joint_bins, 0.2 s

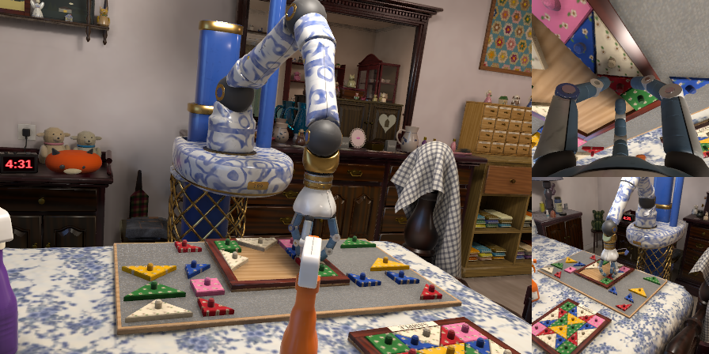R joints -18 49 -15 102 22 32 -29, 528 55 46, 1 0 -100, 95 33 1, 36, tips 0 -26 147, 22 13 146, -22 13 146. Torso joints 470. Base. Camera 1343 -388 388, -91 36 -20, 35 93 10

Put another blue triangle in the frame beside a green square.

124 123 122 128 131 134 126 64 128 128 128 128 128 128 128 128 128 128 128 128 128
